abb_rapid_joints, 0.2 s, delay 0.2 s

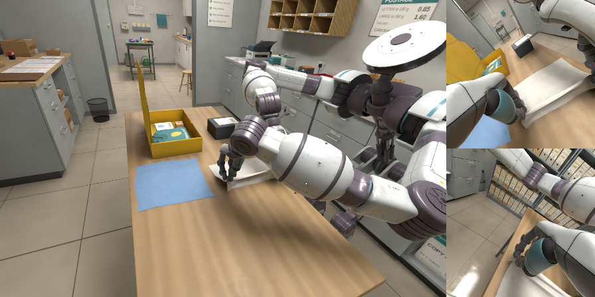R joints 134 41 -98 113 109 -51 -24, 632 25 53, 0 -1 -100, 0 100 -1, 0, tips 24 54 151, 36 67 153, 6 65 152. L joints 113 28 -67 78 100 -77 -43, 832 7 54, 0 1 -100, -1 100 1, 0, tips 20 -52 153, 30 -62 155, 3 -61 153. Torso joints 288. Base. Camera 1122 535 525, -37 -77 -52, -92 39 7
T_ROB_R: MoveAbsJ [134.4,40.6,-97.9,112.9,108.8,-51.0,-23.5], vmax, fine, tool0;
T_ROB_R: g_MoveTo 0.0;
T_ROB_R: Set_thumb [23.8,53.7,150.7];
T_ROB_R: Set_index [36.4,67.3,153.2];
T_ROB_R: Set_middle [5.5,65.3,152.0];
T_ROB_L: MoveAbsJ [113.4,27.9,-66.6,78.2,99.9,-77.4,-43.1], vmax, fine, tool0;
T_ROB_L: g_MoveTo 0.0;
T_ROB_L: Set_thumb [19.9,-52.0,153.5];
T_ROB_L: Set_index [29.7,-62.1,154.7];
T_ROB_L: Set_middle [3.2,-60.9,153.4];
Set_torso [288.2];
Set_base [0.0,0.0,0.0];

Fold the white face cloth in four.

T_ROB_R: MoveAbsJ [135.9,37.5,-98.1,111.6,109.0,-50.4,-21.5], vmax, fine, tool0;
T_ROB_R: Set_thumb [26.6,82.9,136.0];
T_ROB_R: Set_index [29.1,48.7,144.0];
T_ROB_R: Set_middle [6.3,58.3,148.1];
T_ROB_L: MoveAbsJ [114.5,29.7,-66.7,78.4,101.3,-78.2,-44.0], vmax, fine, tool0;
T_ROB_L: Set_thumb [26.3,-91.7,133.3];
T_ROB_L: Set_index [28.4,-36.6,142.1];
T_ROB_L: Set_middle [6.4,-50.3,148.0];
Set_torso [282.7];
Set_base [0.0,-0.2,0.0];
